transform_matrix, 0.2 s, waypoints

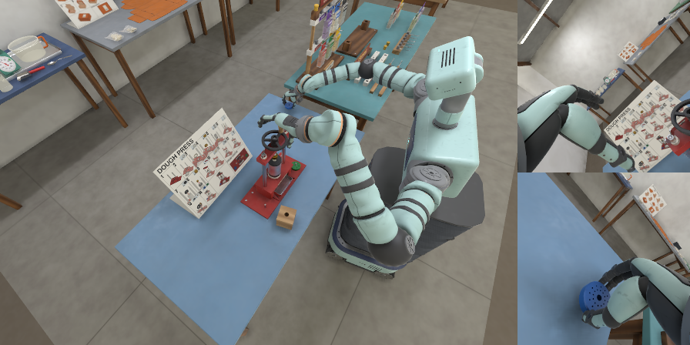R 704 -329 37, 0 -1 -100, 98 -21 0, 43, tips 13 10 104, 18 66 105, 3 66 105. L 547 313 500, 40 -9 -91, -89 19 -41, 81, tips 13 10 103, 18 -89 104, 3 -89 105. Base. Camera 383 758 1019, 25 -49 -83, -92 -39 -5
right matrix: 0.211 0.978 0.000 0.704 0.978 -0.211 -0.008 -0.329 -0.007 0.002 -1.000 0.037; gripper: 0.043; thumb: 0.013 0.010 0.104; index: 0.018 0.066 0.105; middle: 0.003 0.066 0.105
left matrix: -0.210 -0.893 0.398 0.547 -0.978 0.191 -0.088 0.313 0.002 -0.408 -0.913 0.500; gripper: 0.081; thumb: 0.013 0.010 0.103; index: 0.018 -0.089 0.104; middle: 0.003 -0.089 0.105
base: 0.000 0.000 0.000

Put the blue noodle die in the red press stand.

right matrix: 0.210 0.978 -0.001 0.681 0.978 -0.210 -0.006 -0.304 -0.006 0.000 -1.000 0.054; gripper: 0.028; thumb: 0.014 0.031 0.100; index: 0.017 0.053 0.103; middle: 0.004 0.057 0.103
left index: 0.018 -0.089 0.105; middle: 0.004 -0.089 0.105
